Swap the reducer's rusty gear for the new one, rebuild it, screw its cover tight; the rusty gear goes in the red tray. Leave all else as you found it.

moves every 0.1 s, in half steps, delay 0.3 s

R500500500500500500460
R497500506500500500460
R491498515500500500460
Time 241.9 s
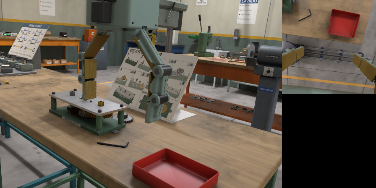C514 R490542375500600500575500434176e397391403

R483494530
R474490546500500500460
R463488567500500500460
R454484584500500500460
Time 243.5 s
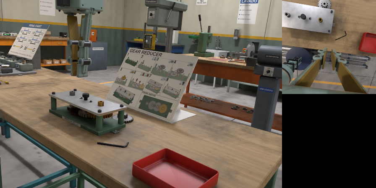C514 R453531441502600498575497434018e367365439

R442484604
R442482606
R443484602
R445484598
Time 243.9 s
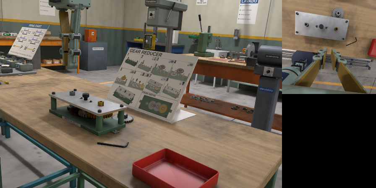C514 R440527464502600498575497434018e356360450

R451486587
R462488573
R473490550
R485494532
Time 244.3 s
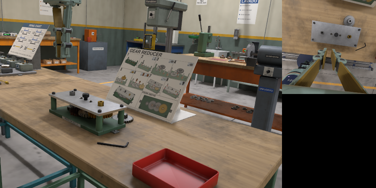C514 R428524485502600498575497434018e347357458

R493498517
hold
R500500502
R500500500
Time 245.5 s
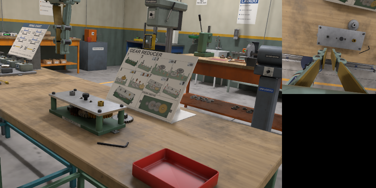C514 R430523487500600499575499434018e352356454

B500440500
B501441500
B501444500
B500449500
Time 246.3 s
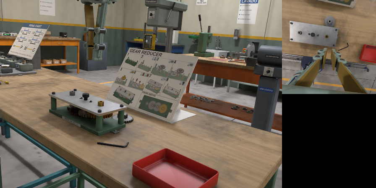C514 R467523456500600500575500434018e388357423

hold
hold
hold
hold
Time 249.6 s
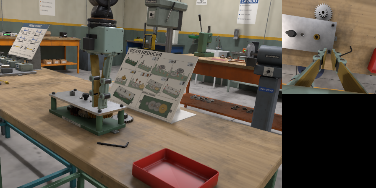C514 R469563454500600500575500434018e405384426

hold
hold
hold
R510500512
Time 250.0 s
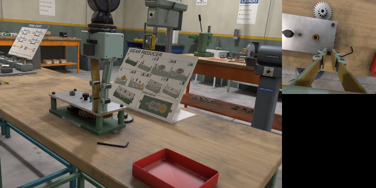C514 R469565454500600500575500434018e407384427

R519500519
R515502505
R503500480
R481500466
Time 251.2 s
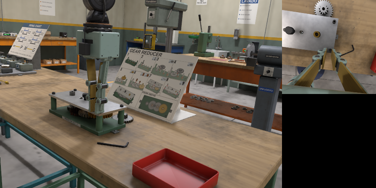C514 R468565454500600499575499434020e406384427

R499504471
R478500462
R468500460
R471498479
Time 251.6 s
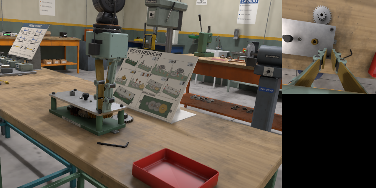C514 R472565455499600500575501434019e408386427

R481498503
R499500528
R520502540
R532502538
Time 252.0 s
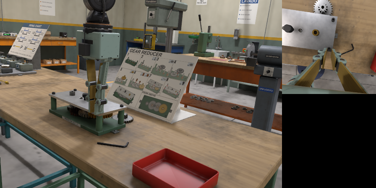C514 R466565451500600501575500434018e405383425

R531502521
R517500495
R499500471
R478498462
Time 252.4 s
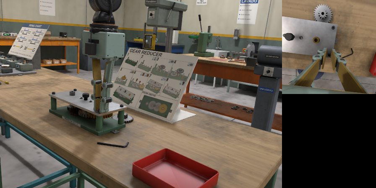C514 R472565457500600499575500434018e408386429

R468500462
R471500481
R483500505
R502500527
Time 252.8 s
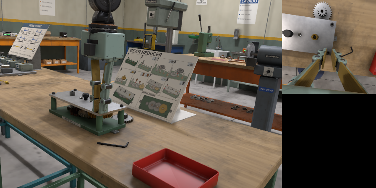C514 R468565451500600501575501434018e406384425

R520500538
R530502537
R533502524
R517502497
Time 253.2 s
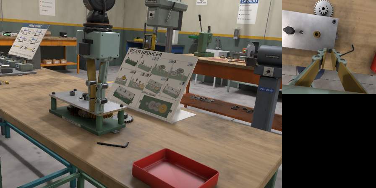C514 R468565454500600500575500434020e406384427

R499500471
R478498460
R468500462
R471500481
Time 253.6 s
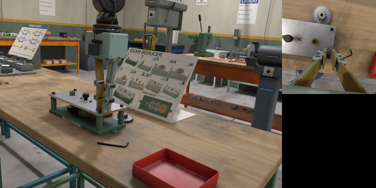C514 R471565455499600500575501434019e408385427

R481500505
R502500527
R522500538
R532502538
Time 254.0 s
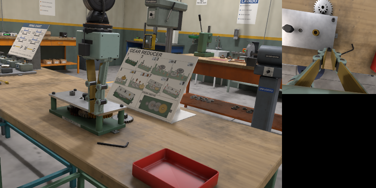C514 R466565451500600501575500434018e405383425

R531500521
R517500497
R499500471
R478500462
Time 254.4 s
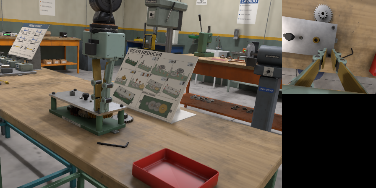C514 R472565457500600499575500434018e408386429

R468500462
R471500481
R481500503
R502500527
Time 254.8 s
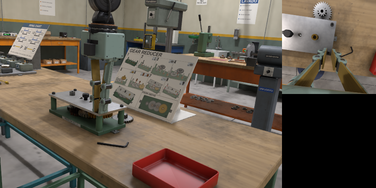C514 R468565452500600501575501434018e406384425

R522500540
R531502535
R529500519
R517500495
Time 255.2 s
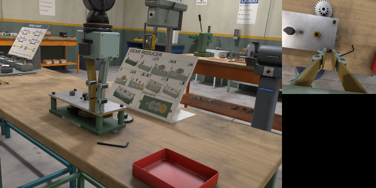C514 R469565455500600500575500434019e406384427

R501500472
R478500462
R467500464
R473500481
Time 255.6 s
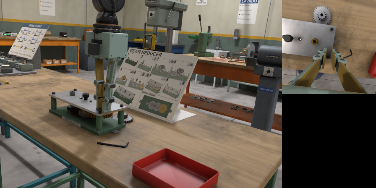C514 R472565455499600500575501434020e408385427

R483500505
R501500529
R520500540
R529502535
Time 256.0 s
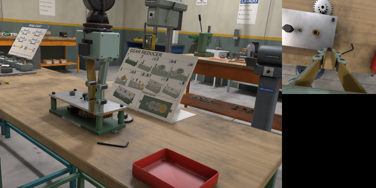C514 R466565451500600501575500434018e405383425

R529500519
R517500495
R501502472
R478500462
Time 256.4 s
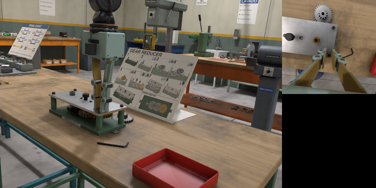C514 R472565457500600499575500434018e408386429

R469500465
R473500481
R483500505
R499500528
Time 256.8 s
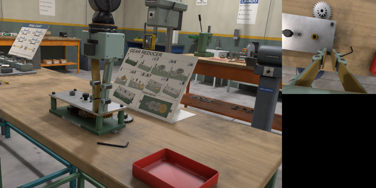C514 R468565451499600501575501434018e406384425

R520500538
R525502531
R522500514
R505500493
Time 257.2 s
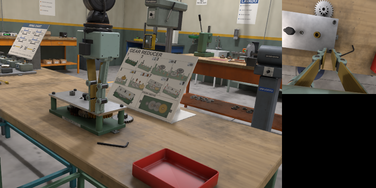C514 R469565455500600500575500434019e406384427

R489500482
R487500484
hold
hold
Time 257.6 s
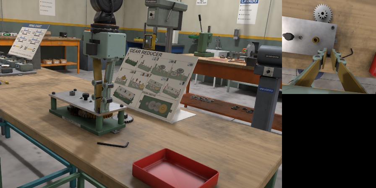C514 R470565455499600500575500434018e407385427

hold
R500484500
R500470502
R503466505
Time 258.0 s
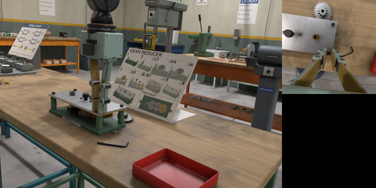C514 R469565454500600500575500434018e407384426

R510476512
R522488524
R536498540
R550506555
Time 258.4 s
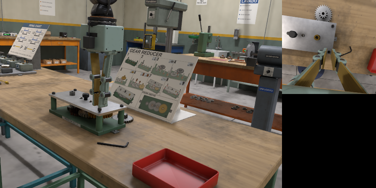C514 R470559455500600500575500434018e403382425

R556504564
R553502559
R541504547
R525506531
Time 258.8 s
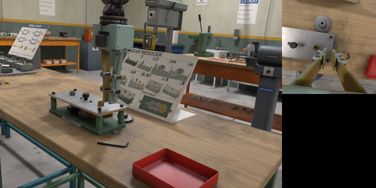C514 R480559466499600499575500434018e409387432

R513508516
R506518503
R502526500
R500524500
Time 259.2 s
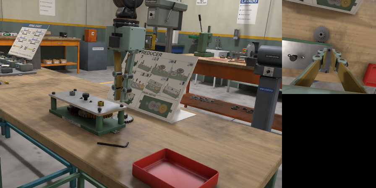C514 R486560474499600499575500434018e414391436

R498514500
R498508500
hold
R500500500
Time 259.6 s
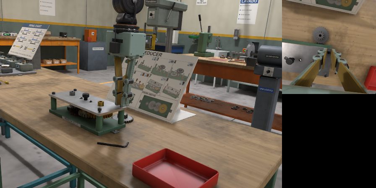C514 R486565474499600500575500434018e416393437

hold
R502500502
R512500512
R519500517
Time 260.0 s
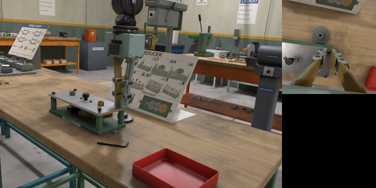C514 R486565474500600500575500434018e416393437

R514500502
R501500480
R483500467
R469504465
